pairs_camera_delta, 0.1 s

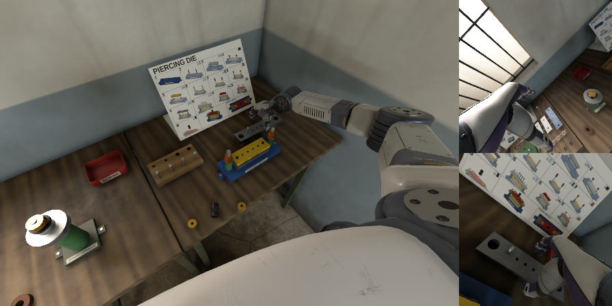R 133 -131 882, 0 59 80, -56 -67 49, 69, tips 15 5 124, 23 89 125, 6 89 125, -10 40 66, -21 39 60. L -595 82 105, 0 60 80, 41 73 -55, 96, tips 15 12 123, 21 -106 124, 4 -106 125, -13 -107 122, -28 -104 102. Base. Head -24 53. Camera 1513, 0 -60 -80

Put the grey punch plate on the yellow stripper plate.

R: position x=+0 y=+10 z=+13 grip=-1 thumb thumb_x=+0 thumb_y=+0 thumb_z=+1 middle middle_x=+0 middle_y=+0 middle_z=+0 ring ring_x=+0 ring_y=+0 ring_z=+0 little little_x=+0 little_y=+0 little_z=+0 | L: position x=+0 y=+0 z=+0 | base forward=+0 left=+0 turn_left=+0.0
